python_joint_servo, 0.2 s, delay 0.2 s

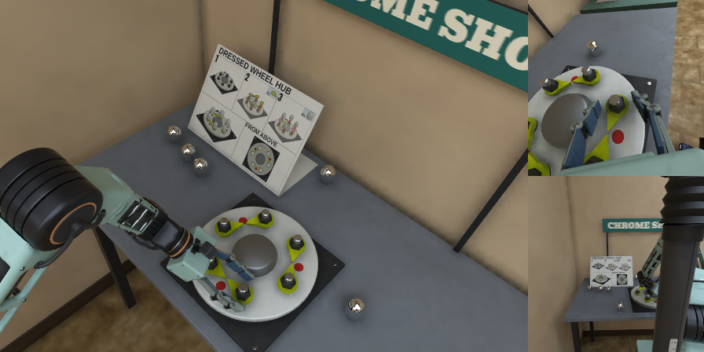R joints 10 40 26 120 87 -56 145, 543 -84 76, 38 -60 -71, -84 -54 0, 69. Torso joints 397. Base. Camera 236 -403 951, 50 45 -74, 71 -70 6
arm.servo_j([0.180, 0.694, 0.451, 2.086, 1.513, -0.975, 2.539])
arm.gripper.move(0.069)
torso.move(0.397)
base.move(0.000, 0.000, 0.000)

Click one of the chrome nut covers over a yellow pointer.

arm.servo_j([0.269, 0.576, 0.441, 2.107, 1.464, -0.861, 2.398])
